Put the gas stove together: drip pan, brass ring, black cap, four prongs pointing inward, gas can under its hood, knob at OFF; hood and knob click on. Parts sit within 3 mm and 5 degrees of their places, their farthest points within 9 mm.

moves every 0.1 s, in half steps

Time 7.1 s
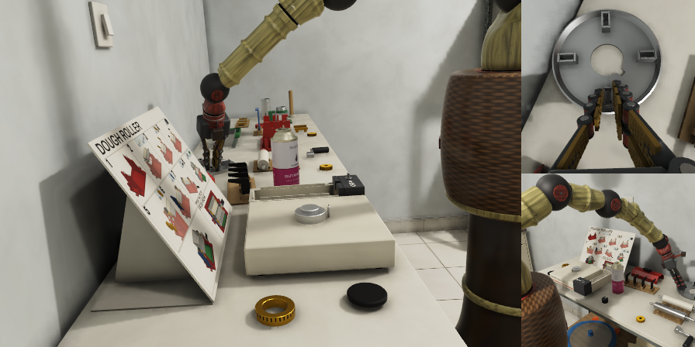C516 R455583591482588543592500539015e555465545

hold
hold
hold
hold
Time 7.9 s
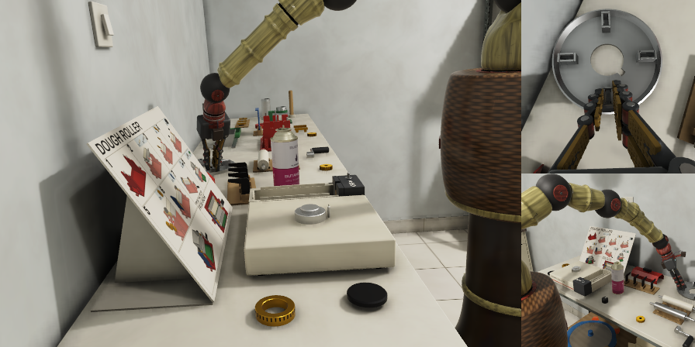C516 R455583591482588543592500539014e555465545

R518466499
R526450495
R537444488500498500500
R551438476500494500500e530438488
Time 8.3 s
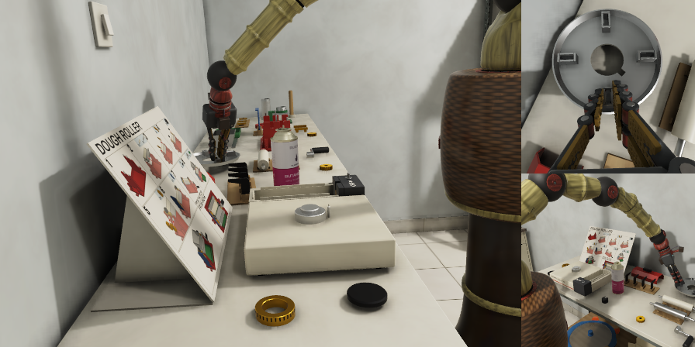C516 R460575590482589543592500539014e558453544

R563434468500492500500
R571432464501490498500
R575434462501490498500
R579438460501492498500
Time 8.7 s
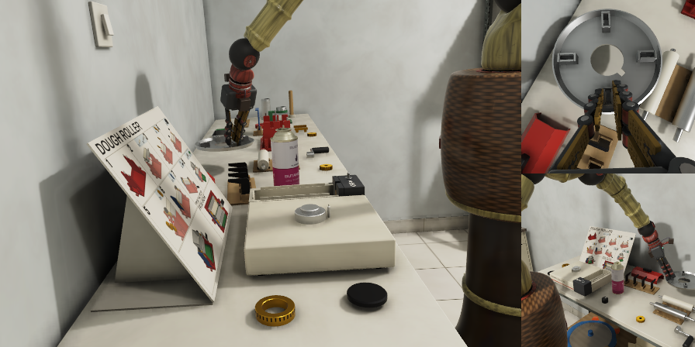C516 R474562582478588542589501546014e570433540

R582444460500492497500
R585450459500490497500
R588456459500490497500
R590458459501490498500
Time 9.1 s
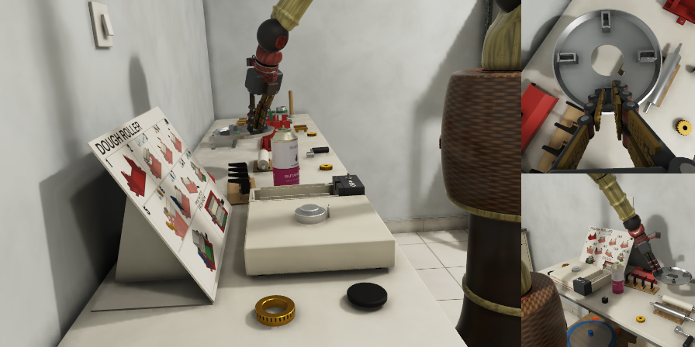C516 R492552572475588540585500553014e584417535

R590460459500490500500
R592464457501490498500
R592464457500490497500
R590464459500492497500
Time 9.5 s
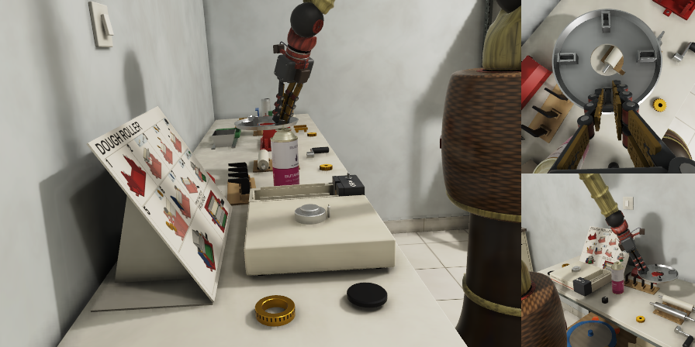C516 R511544562472588538581500559014e600405530

R590462459498492499500
R590464459501490498500
R590464459501490498500
R592464457501490498500e581466484
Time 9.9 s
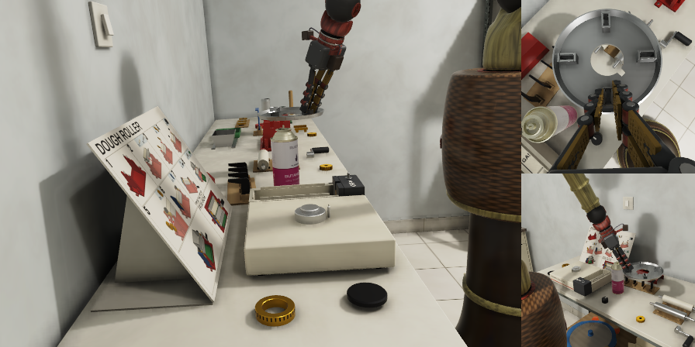C516 R533536552470588536575500566014e618395526

R589464457500490497500e583470488
R581468464500492497500e573472491
R568470472500494500500
R550478478500494500500
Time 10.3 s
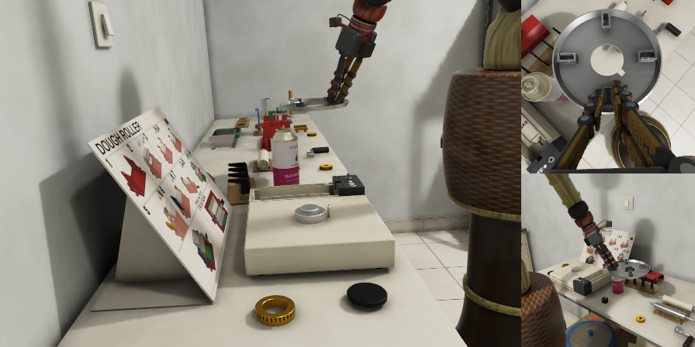C516 R549530544467588534571499570014e636389524

R534486486
R516492492
hold
hold
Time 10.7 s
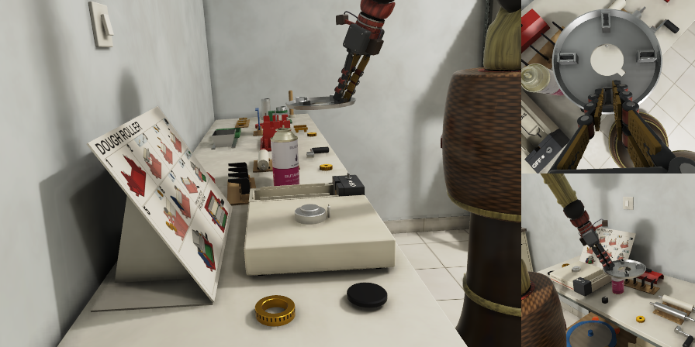C516 R552530542468589533571499571014e640388524

R502494501
hold
B499503500
B498507500
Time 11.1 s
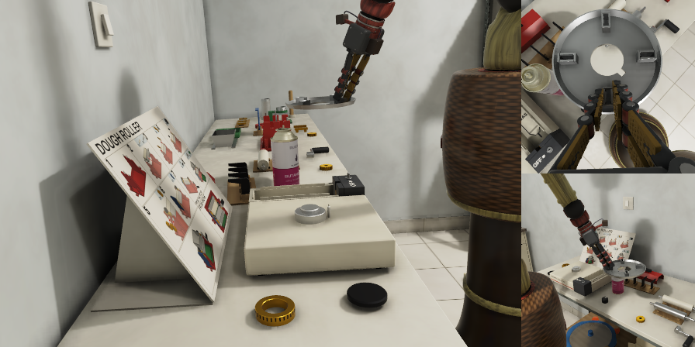C516 R552530542468589533571499571014e640388523

B497513500
B495518500
B493523500
B492528500
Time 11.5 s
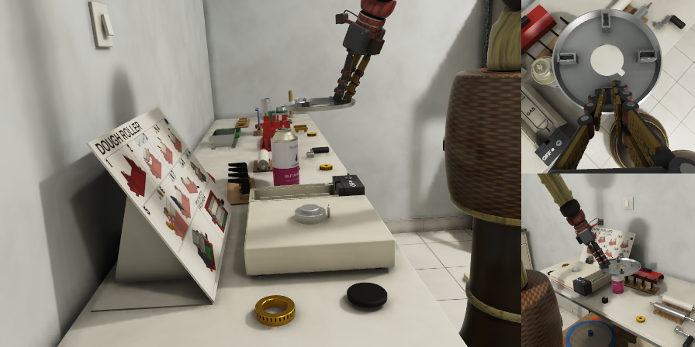C516 R550530533468589533571499571014e639388516

B491533500
B490537500
B489540500
B488543500
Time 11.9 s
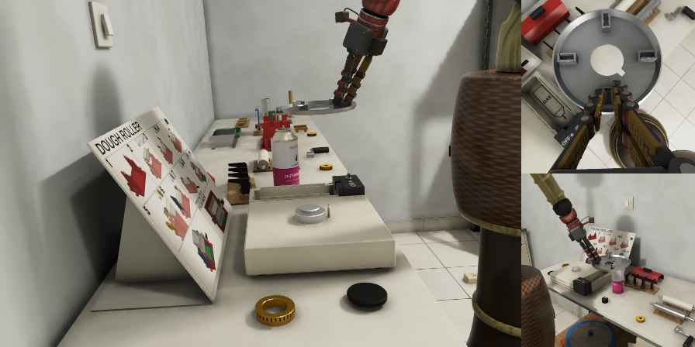C516 R547530516468589533571499571014e636388500

B487546500
B487549499
B486551499
B486552500
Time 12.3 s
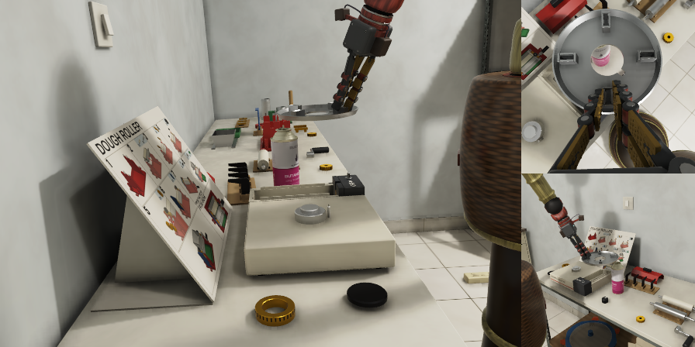C516 R543530494468589533571499571014e632388479

B486552500
B486552500
B485552500
B486551500
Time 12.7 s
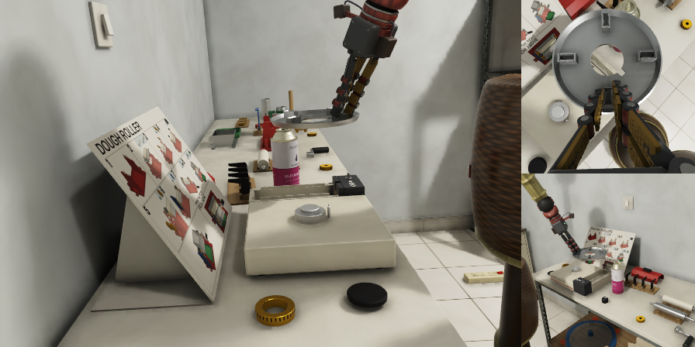C516 R539530474468589533571499571014e628388456

B486549500
B487547500
B488544500
B489541500
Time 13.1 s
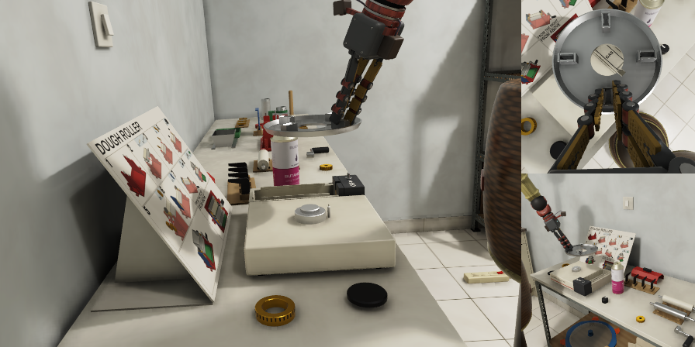C516 R535530451468589534571499571014e624388435

B489538500
B491534500
B492529499
B493525499
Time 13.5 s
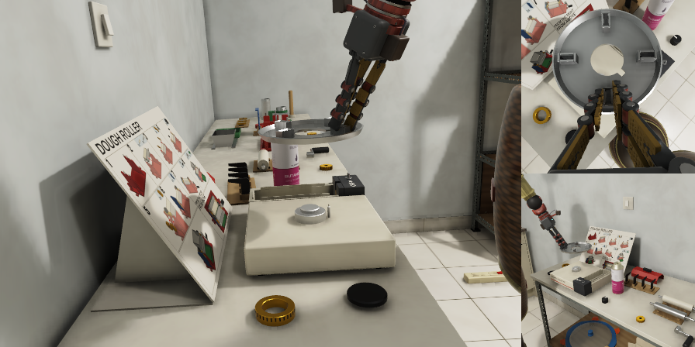C516 R533530438468589534571499570014e621388420

B494520500
B496515500
B498509500
hold
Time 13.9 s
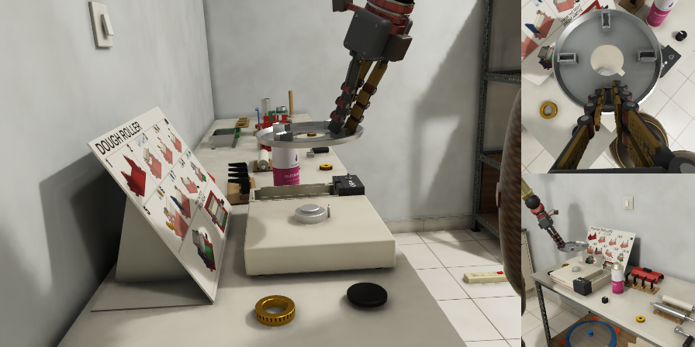C516 R532530431468589534571499570014e620388413

hold
hold
hold
hold
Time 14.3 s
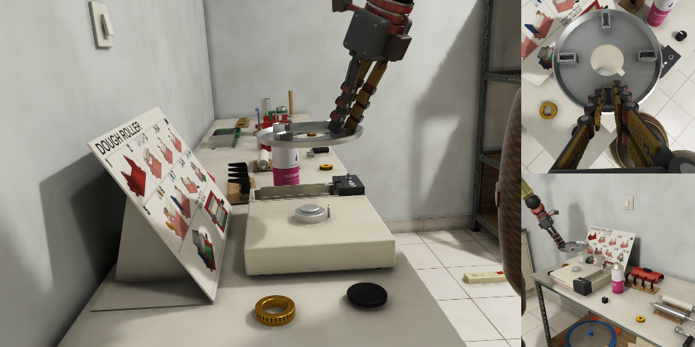C516 R532530432468589533571499570014e620388413

hold
hold
hold
R503490500
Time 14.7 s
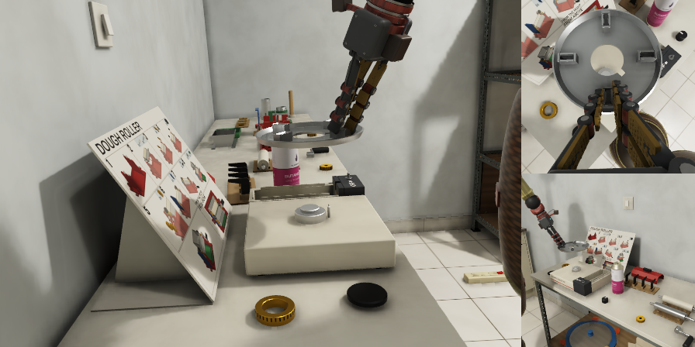C516 R532530431468589533571499570014e620388413

R501490496
R501522496
R502562497
R504590498
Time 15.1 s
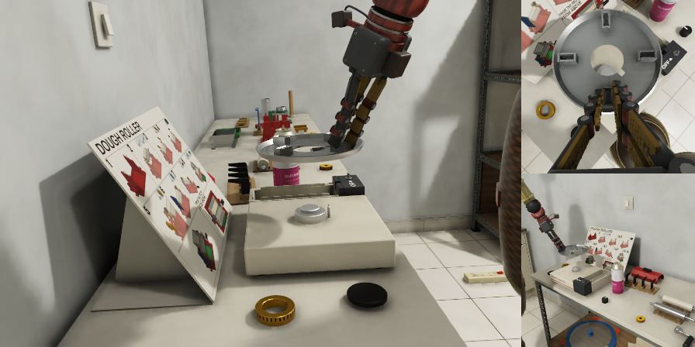C516 R531538430468589534571499570014e616391412

R503598500502498501500
R506592499
R506578499e462556496
R506556499
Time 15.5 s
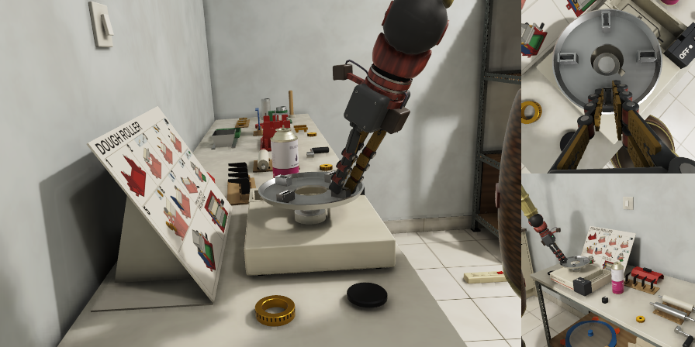C516 R531556430468589534571498571014e607405411

R504536501e471524498
R504514501
hold
hold
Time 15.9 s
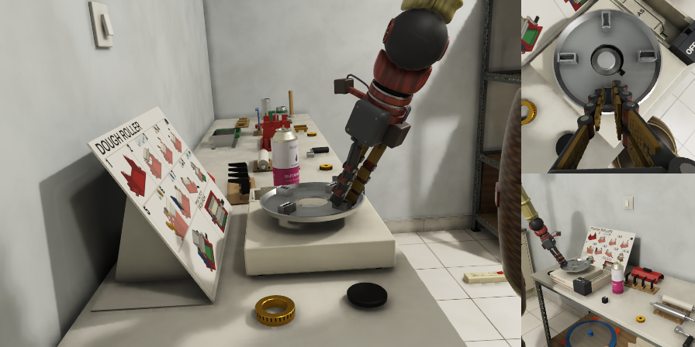C516 R531561430468589534571499571014e604408411

hold
R499498502499500502500
R494502501e484506501
R496510502e479510501
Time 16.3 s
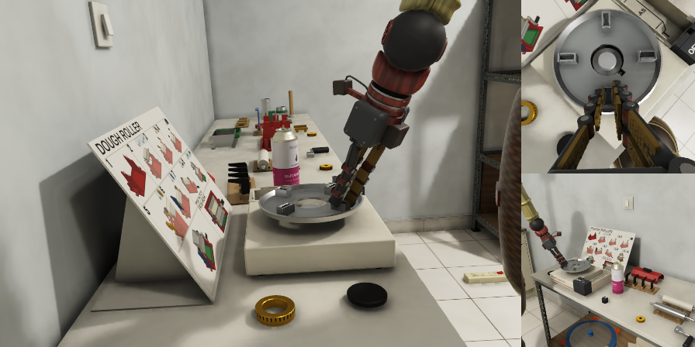C516 R530562430468589533571499571014e603409411

R499518502e478514498
R504522501e480518497
R504520501
R504516501
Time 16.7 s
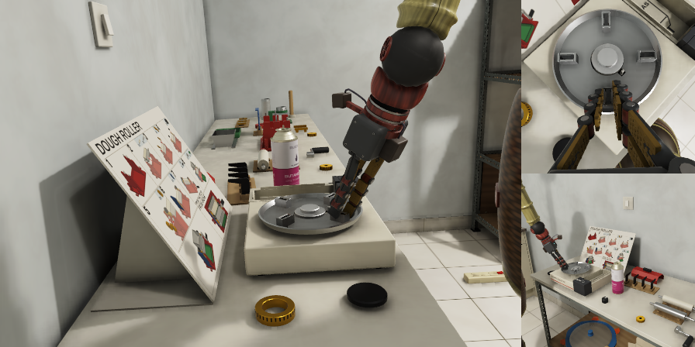C516 R530567430468589533571499571014e599412411

R504514501499500502513e487516500
R502506501
hold
hold
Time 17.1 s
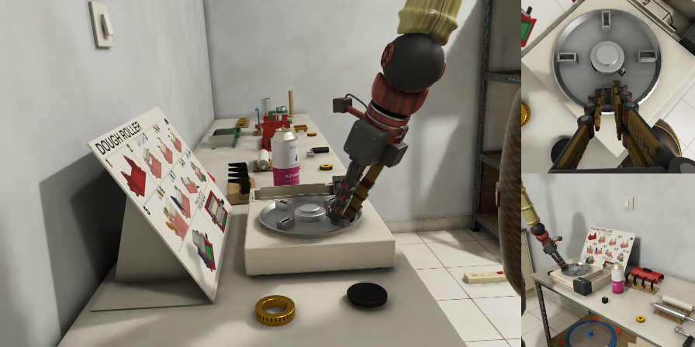C516 R530569430467589533571500571014e598413411

hold
hold
hold
hold
hold
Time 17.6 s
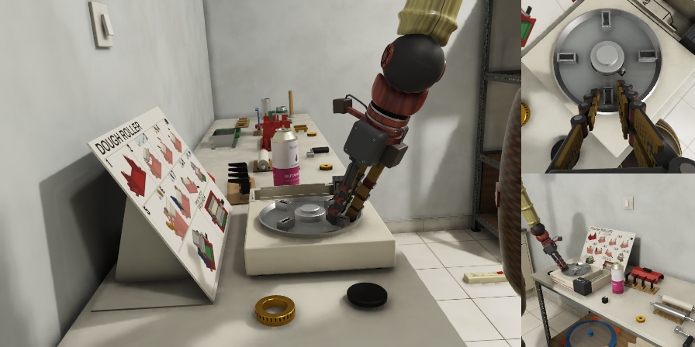C516 R530569431467589533571500571027e598414411

hold
R503482500
R501466498
R491456488502496501500
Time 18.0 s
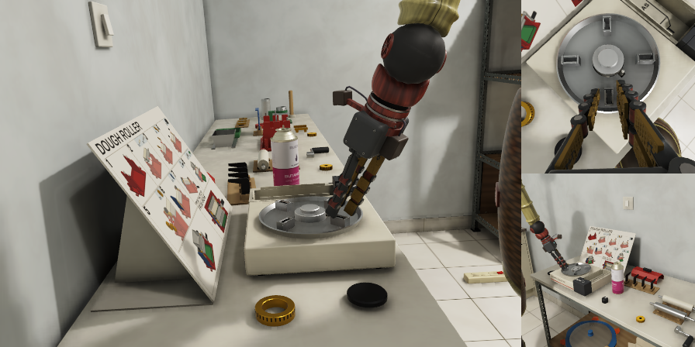C516 R530565430467589533570500571027e599411411

R482458474503492502540
R466470449505490506540e488492476
R453486430507486508540e477506464
R446494420505484509540
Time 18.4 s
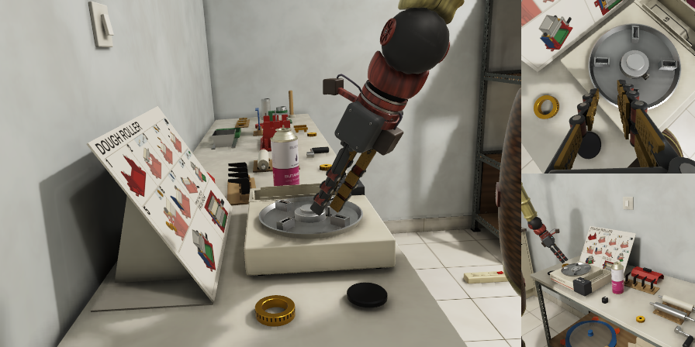C516 R521560418460586533564500577033e597408406

R446498420505484509540
R447498421505482509537
R447502421505482509500
R449512422504482511500
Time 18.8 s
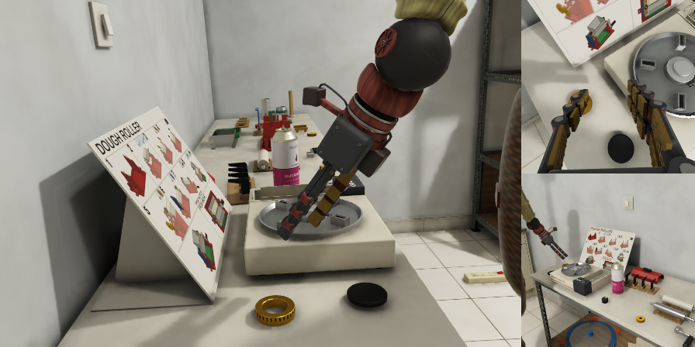C516 R509561400451581532554499584067e593413398

R452526428504482511500
R465540447503484510500e470552467
R479548466501486508500
R491542483501490506500e472540481
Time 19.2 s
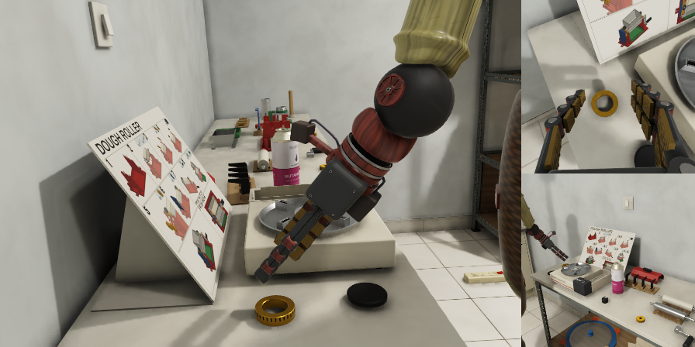C516 R501570389443577529545499589074e587424391

R499528494e475526486
R503514500e485514493
R503504502499498502500e494510498
hold
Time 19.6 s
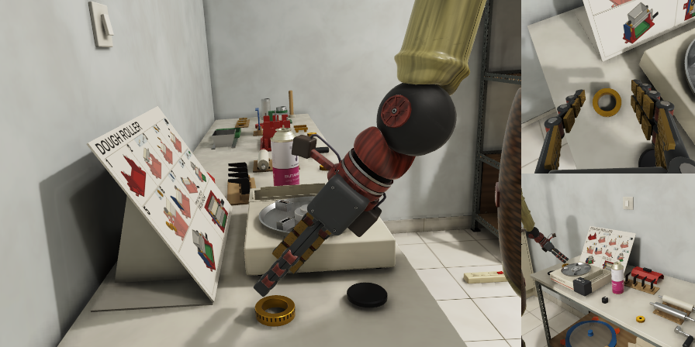C516 R501573389442577528543500590074e584427389

hold
R500512500
R498528499
R500538500e476534489
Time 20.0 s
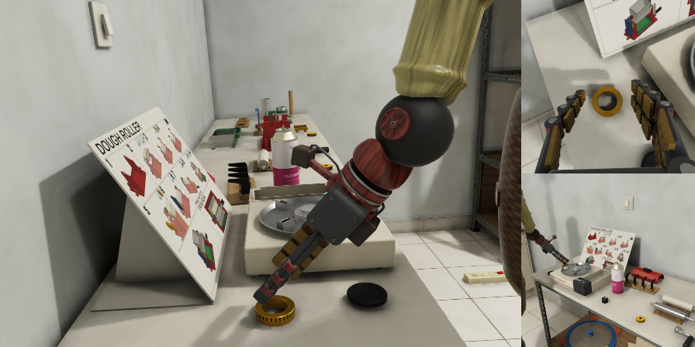C516 R500578389442577528543500590074e583430389

R500536497e471530485
R501532498e473526486
R503522500
R504510501
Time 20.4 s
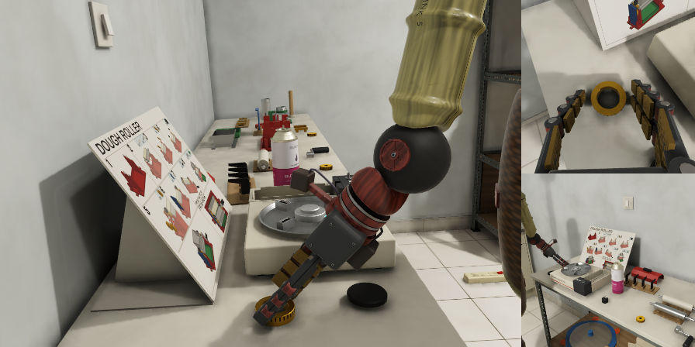C516 R500584388442577528543500590074e578435387

hold
hold
R502496501500500500476
hold
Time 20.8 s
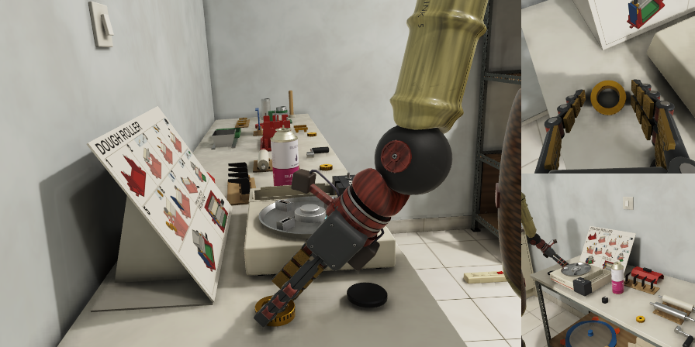C516 R500585388442577528543500590074e578436386

hold
hold
hold
hold
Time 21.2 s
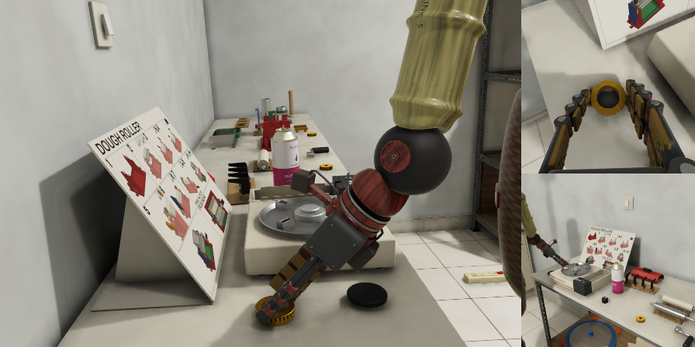C516 R500585388442577528543500590058e578436386

hold
hold
hold
R503496502500500500490
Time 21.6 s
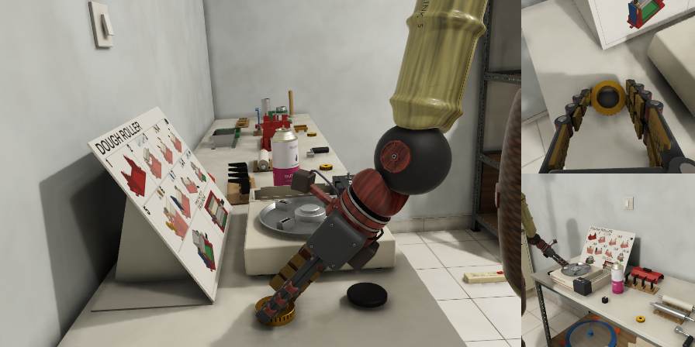C516 R500585388442577528543500590057e578436386

hold
hold
hold
hold
hold
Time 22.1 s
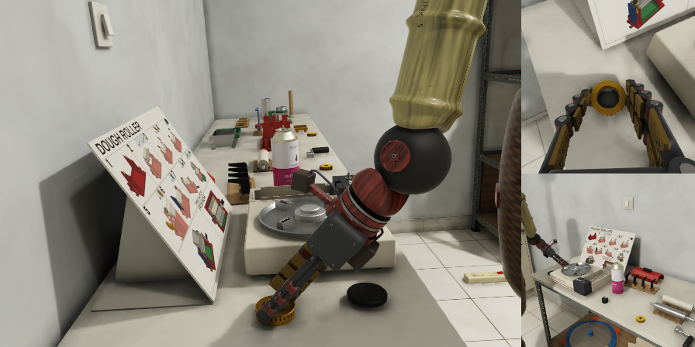C516 R500585389442577528543500590056e578436387

hold
R502480501
R504458505
R508436519500504500500
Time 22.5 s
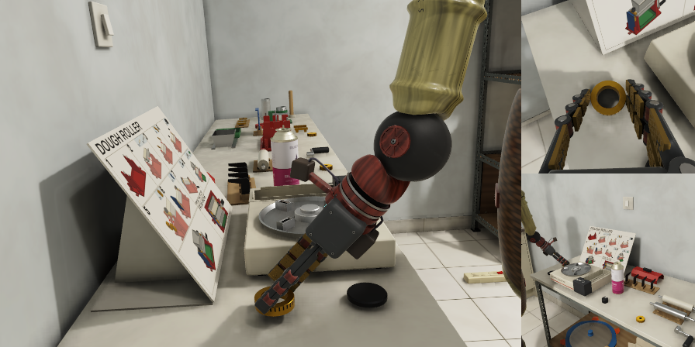C516 R500579389442577528543500590056e580432387

R514422534500510500500
R518412549500512500500
R522412563500512500500
R527428579500514500500
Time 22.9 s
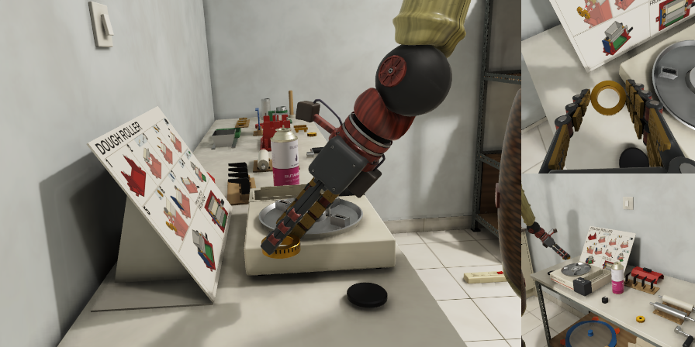C516 R505562400444577531550501587056e586417394

R532448593502516501500
R534470603502514501500
R537486605503512500500
R539494606503512500500
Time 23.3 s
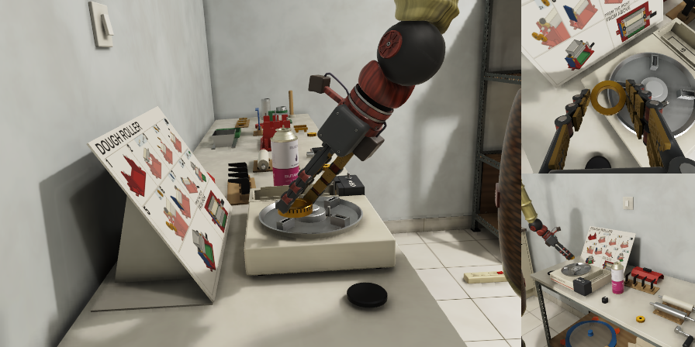C516 R512557422448577537558501582056e593410404

R537498605502514501500
R535502595500512500500
R530508582500510500500
R519516550502508501500e485514516
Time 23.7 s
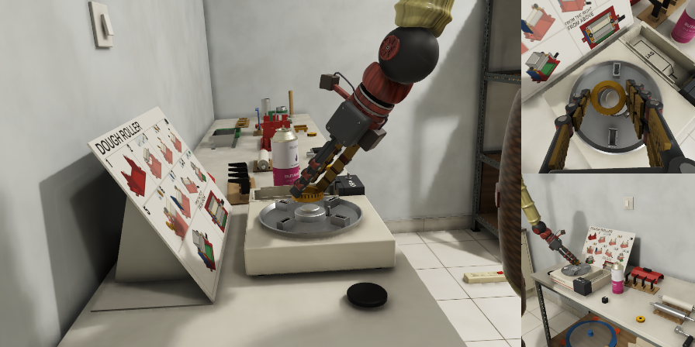C516 R518558439450577540563501577056e598411413

R511524521e471518505
R504516505e477514500
Re492508501
hold
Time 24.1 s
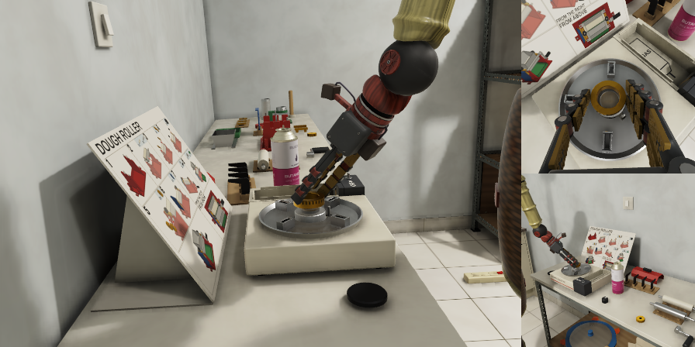C516 R519562442451576541565500576056e595413414

hold
hold
R502498501
hold
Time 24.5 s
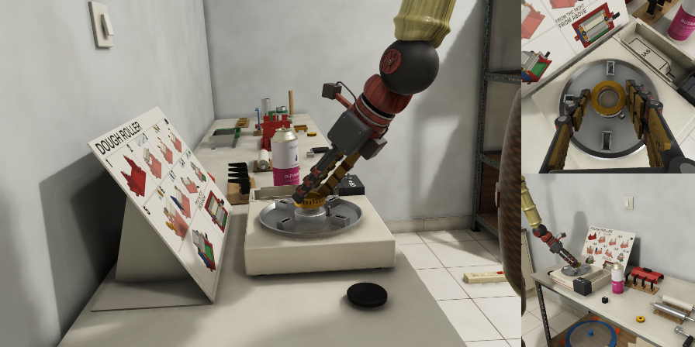C516 R519562442451577541565501576056e595413414

R500498500
R502498501
hold
hold
hold
